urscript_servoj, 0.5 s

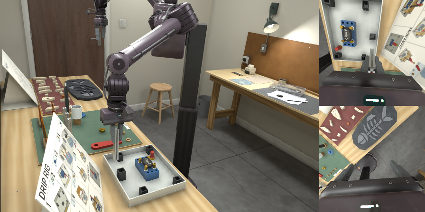R joints 134 31 -128 97 -73 35 149, 504 -182 393, 0 0 -100, 0 -100 0, 110. L joints 63 117 -99 92 -56 11 13, 163 655 160, 1 0 -100, 81 58 0, 16. Torso joints 893. Base. Camera -58 1468 655, 8 -92 -39, -99 -12 8
servoj([2.3457, 0.5342, -2.2384, 1.7002, -1.2727, 0.6145, 2.6063]) # right
rq_move(0) # right
servoj([1.0915, 2.0378, -1.7202, 1.6002, -0.9740, 0.1948, 0.2293]) # left
rq_move(219) # left
set_torso([0.893])
set_base([0.000, 0.000, 0.0000])

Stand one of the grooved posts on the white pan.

servoj([2.3446, 0.5333, -2.2392, 1.6984, -1.2723, 0.6143, 2.6052]) # right
servoj([1.0213, 2.0434, -1.8477, 1.2864, -0.8616, 0.4335, -0.0067]) # left
rq_move(255) # left
set_base([0.000, 0.000, -0.0001])
